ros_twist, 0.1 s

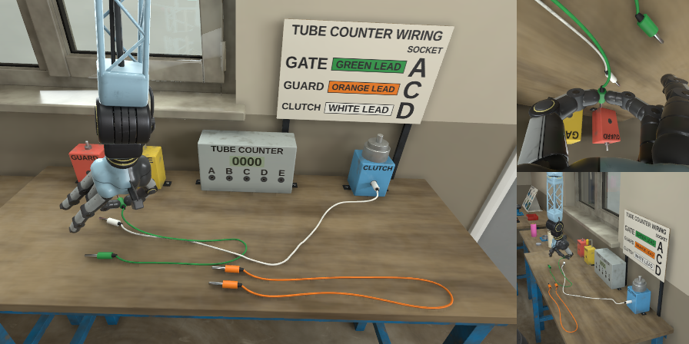R 471 378 870, 2 42 -91, -96 26 10, 7, tips 0 -17 159, 30 103 172, 0 13 161, -30 110 169. Base. Camera 237 -231 1342, 65 53 -54, 65 -76 4

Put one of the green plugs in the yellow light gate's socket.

twist: {linear: {x: 0.088, y: 0.072, z: -0.014}, angular: {x: -0.01, y: 0.02, z: -1.09}}
gripper: {position: 0.000}
thumb: {thumb_x: 0.000, thumb_y: 0.000, thumb_z: 0.000}
index: {index_x: 0.000, index_y: -0.012, index_z: 0.011}
middle: {middle_x: 0.000, middle_y: -0.010, middle_z: -0.005}
ring: {ring_x: 0.000, ring_y: 0.000, ring_z: 0.000}
cmd_vel: {linear: {x: 0.000, y: 0.000}, angular: {z: 0.00}}
